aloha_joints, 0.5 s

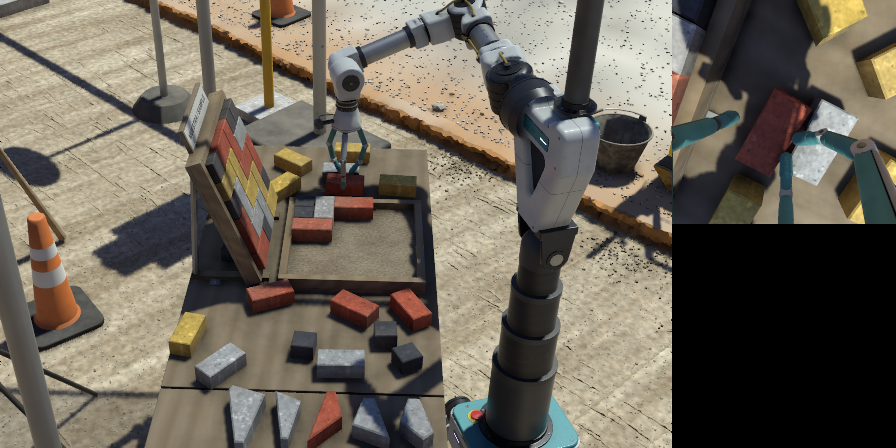R joints 75 102 -93 101 -91 72 -69, 313 -565 901, 0 -1 -100, -37 -93 1, 53, tips 0 -65 200, 13 10 199, -13 11 199. Torso joints 407. Base. Camera 930 1558 2288, -22 -79 -58, -96 27 0
[1.316, 1.786, -1.621, 1.770, -1.593, 1.249, -1.202, 0.30, 0.000, -0.065, 0.200, 0.013, 0.010, 0.199, -0.013, 0.011, 0.199, 0.407, 0.000, 0.000, 0.000]

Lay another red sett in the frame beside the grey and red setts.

[1.300, 1.772, -1.644, 1.748, -1.582, 1.214, -1.217, 0.29, 0.000, -0.065, 0.200, 0.017, -0.003, 0.200, -0.014, -0.003, 0.199, 0.406, 0.000, 0.000, 0.000]
